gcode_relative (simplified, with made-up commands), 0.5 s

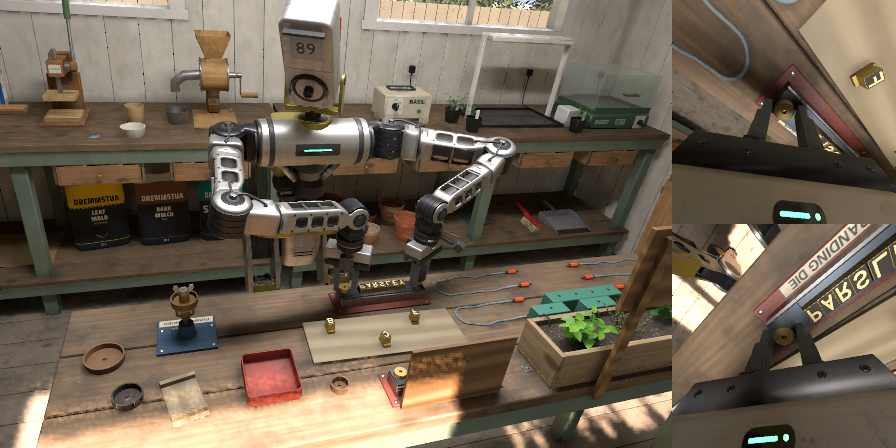R 315 37 875, 0 0 -100, 46 89 0, 33. L 315 241 876, 0 0 -100, 53 -85 0, 33. Base. Camera 1263 -335 1616, -83 29 -48, 28 96 9

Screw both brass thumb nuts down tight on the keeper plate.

T1 G91 G1 X0.0 Y-0.4 Z0.0 A0.1 B0.1 C55.7 S32.8
T2 G91 G1 X0.4 Y0.5 Z0.4 A-0.1 B0.0 C56.3 S32.7
